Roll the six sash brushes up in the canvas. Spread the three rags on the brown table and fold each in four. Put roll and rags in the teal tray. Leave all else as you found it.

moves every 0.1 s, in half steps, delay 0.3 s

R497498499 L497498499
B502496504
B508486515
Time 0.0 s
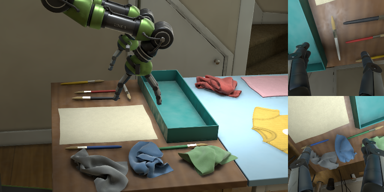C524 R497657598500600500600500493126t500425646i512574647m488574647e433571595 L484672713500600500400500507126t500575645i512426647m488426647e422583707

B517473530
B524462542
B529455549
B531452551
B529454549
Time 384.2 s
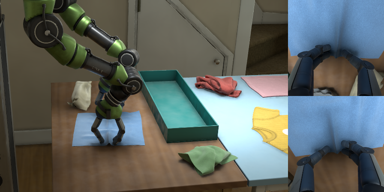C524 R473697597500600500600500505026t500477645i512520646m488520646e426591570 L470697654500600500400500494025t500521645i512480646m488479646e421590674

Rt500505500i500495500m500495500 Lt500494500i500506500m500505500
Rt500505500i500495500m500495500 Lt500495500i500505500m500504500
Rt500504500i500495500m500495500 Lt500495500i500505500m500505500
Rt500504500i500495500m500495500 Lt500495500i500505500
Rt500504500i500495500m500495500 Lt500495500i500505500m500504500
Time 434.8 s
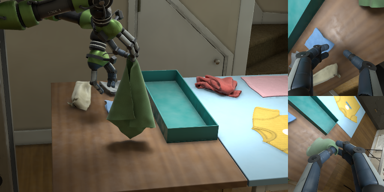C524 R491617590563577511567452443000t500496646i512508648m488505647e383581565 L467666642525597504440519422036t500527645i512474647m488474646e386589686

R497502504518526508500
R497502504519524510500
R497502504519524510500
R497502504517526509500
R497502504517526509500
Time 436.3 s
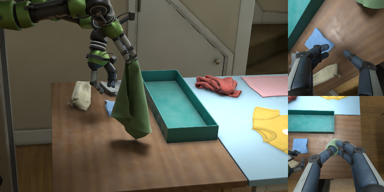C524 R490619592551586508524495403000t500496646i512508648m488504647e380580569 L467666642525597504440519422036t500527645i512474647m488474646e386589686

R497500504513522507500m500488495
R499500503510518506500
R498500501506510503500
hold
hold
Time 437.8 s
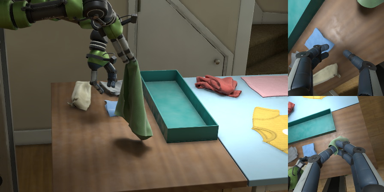C524 R490620593546588509504508400000t500496646i512508648m488504647e378579569 L467666642525597504440519422036t500527645i512474647m488474646e386589686

hold
hold
hold
hold
hold
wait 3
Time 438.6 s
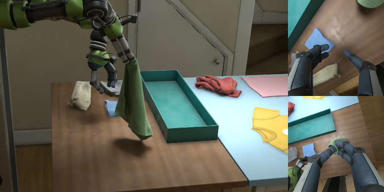C524 R490620593546588509504508400000t500496646i512508648m488504647e378579569 L467666642525597504440519422036t500527645i512474647m488474646e386589686

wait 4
R500498500
R502494499499500498500
R506488499500498496500
R512478500499496494500
R516472500500494491500
R519468501499494489500
R521468500499494489500
R519466501499494489500
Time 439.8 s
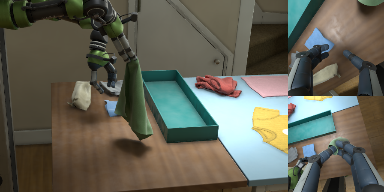C524 R491617593549587509506508400000t500496646i512508648m488504647e380579569 L467666642525597504440519422036t500527645i512474647m488474646e386589686

R519468501499494489500
R514474501498496492500
R512480500499496494500
R507486501
hold
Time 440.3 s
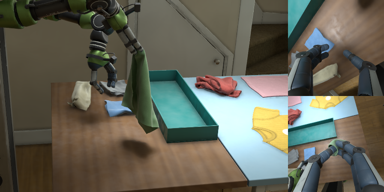C524 R496610593555583511511506401000t500496646i512508648m488504647e382581570 L467666642525597504440519422036t500527645i512474647m488474646e386589686

R500498500
hold
hold
hold
hold
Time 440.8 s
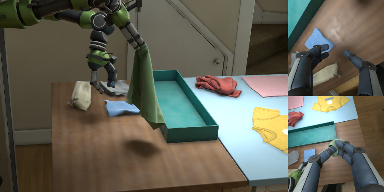C524 R497608593556582511512505401000t500496646i512508648m488504647e383582570 L467666642525597504440519422036t500527645i512474647m488474646e386589686

hold
hold
hold
hold
hold
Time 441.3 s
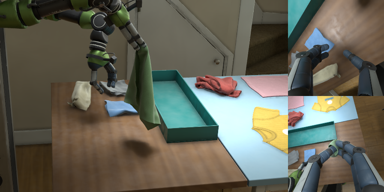C524 R497608593556582511512505401000t500496646i512508648m488504647e383581570 L467666642525597504440519422036t500527645i512474647m488474646e386589686

hold
hold
hold
hold
hold
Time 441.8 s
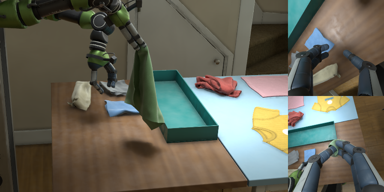C524 R497608593556582511512505401000t500496646i512508648m488504647e383581570 L467666642525597504440519422036t500527645i512474647m488474646e386589686

hold
hold
hold
hold
hold
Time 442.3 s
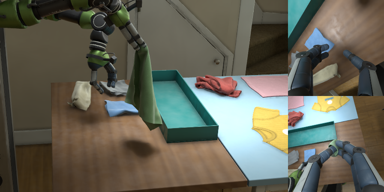C524 R497608593556582511512505401000t500496646i512508648m488504647e383581570 L467666642525597504440519422036t500527645i512474647m488474646e386589686

hold
hold
hold
hold
hold
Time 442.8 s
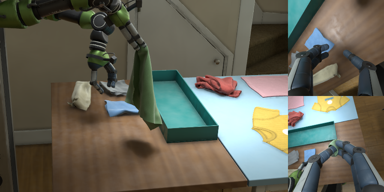C524 R497608593556582511512505401000t500496646i512508648m488504647e383581570 L467666642525597504440519422036t500527645i512474647m488474646e386589686

hold
hold
hold
hold
hold
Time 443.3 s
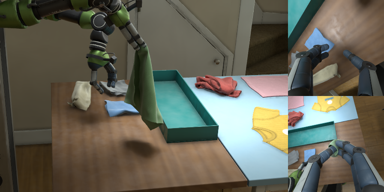C524 R497608593556582511512505401000t500496646i512508648m488504647e383581570 L467666642525597504440519422036t500527645i512474647m488474646e386589686

hold
hold
hold
hold
hold
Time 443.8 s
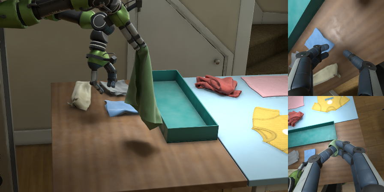C524 R497608593556582511512505401000t500496646i512508648m488504647e383581570 L467666642525597504440519422036t500527645i512474647m488474646e386589686

hold
hold
hold
hold
hold
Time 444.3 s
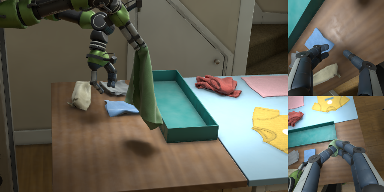C524 R497608593556582511512505401000t500496646i512508648m488504647e383581570 L467666642525597504440519422036t500527645i512474647m488474646e386589686

hold
hold
hold
hold
hold
hold
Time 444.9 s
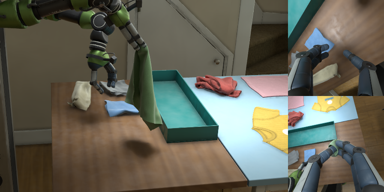C524 R497608593556582511512505401000t500496646i512508648m488504647e383581570 L467666642525597504440519422036t500527645i512474647m488474646e386589686

hold
hold
hold
hold
hold
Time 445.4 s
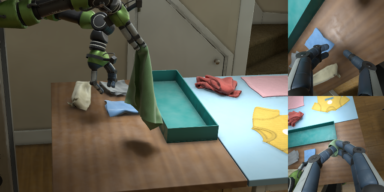C524 R497608593556582511512505401000t500496646i512508648m488504647e383581570 L467666642525597504440519422036t500527645i512474647m488474646e386589686

hold
hold
hold
hold
hold
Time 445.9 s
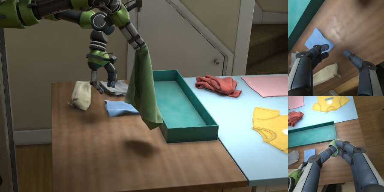C524 R497608593556582511512505401000t500496646i512508648m488504647e383581570 L467666642525597504440519422036t500527645i512474647m488474646e386589686

hold
hold
hold
hold
hold
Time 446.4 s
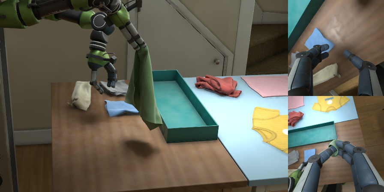C524 R497608593556582511512505401000t500496646i512508648m488504647e383581570 L467666642525597504440519422036t500527645i512474647m488474646e386589686

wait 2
R500500500500504504500
R500500500502506508500
R500500500503508514500
R500500500504512519500
R501500502506514522500
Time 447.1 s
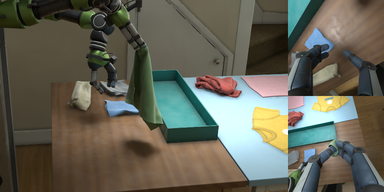C524 R497608593555583511511506401000t500496646i512508648m488504647e384582570 L467666642525597504440519422036t500527645i512474647m488474646e386589686

R503500501506514522500
R502500499506514522500
R502500499504514523500
R500500500504514523500
R500500500506514522500
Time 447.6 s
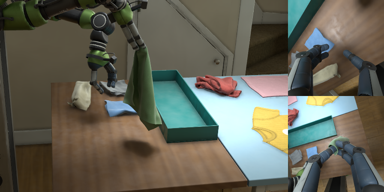C524 R497609593543590509501510401000t500496646i512508648m488504647e391585569 L467666642525597504440519422036t500527645i512474647m488474646e386589686

R500500500506514522500
R500500500507514524500
R502500499504512523500
R502500499504512523500
R502502499506514522500
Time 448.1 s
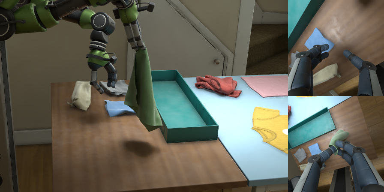C524 R497609593530595509489513401000t500496646i512508648m488504647e398587569 L467666642525597504440519422036t500527645i512474647m488474646e386589686

R500502500506514522500
R500500500506514522500
R500500500504514523500
R500500500506514522500
R500502500506514522500
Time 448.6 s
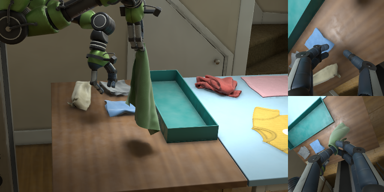C524 R497609593512599511475514404000t500496646i512508648m488504647e407590570 L467666642525597504440519422036t500527645i512474647m488474646e386589686

R502502499506514522500
R500502500505514525500
R502500499504514523500
R500500500506514522500
R500502500506514522500
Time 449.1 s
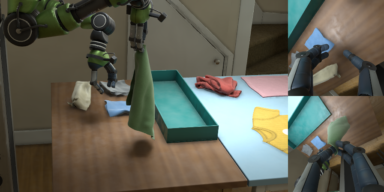C524 R497610593497599514464512408000t500496646i512508648m488504647e413591570 L467666642525597504440519422036t500527645i512474647m488474646e386589686

R499502498506512522500
R499500498504510519500
R499500498503508514500
R500500500502506508500
hold
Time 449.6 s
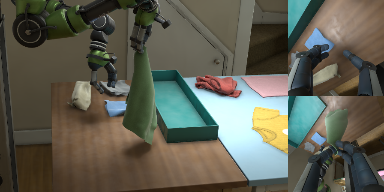C524 R498610593480596520451508413000t500496646i512508648m488504647e421591570 L467666642525597504440519422036t500527645i512474647m488474646e386589686

hold
hold
hold
hold
R496498500
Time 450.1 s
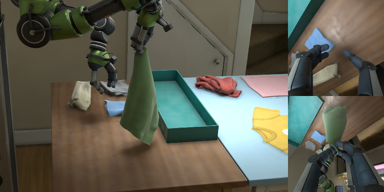C524 R498611593476594522448506415000t500496646i512508648m488504647e422591570 L467666642525597504440519422036t500527645i512474647m488474646e386589686

hold
hold
hold
hold
R497500499
